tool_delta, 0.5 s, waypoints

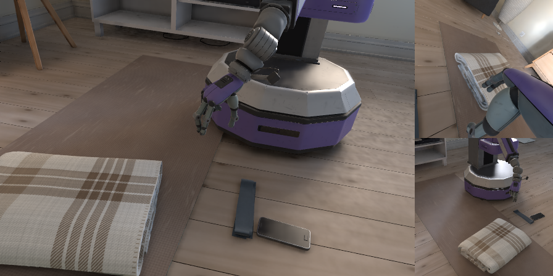R 58 400 697, 0 100 0, -87 0 -49, 76, tips 15 3 122, 23 93 122, 6 93 123, -8 31 78, -18 32 70. Camera 635, 4 53 85, 100 -8 0

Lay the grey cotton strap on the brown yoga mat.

R529410489500500569501t500500500i500500500m500500500r500500500l500500500
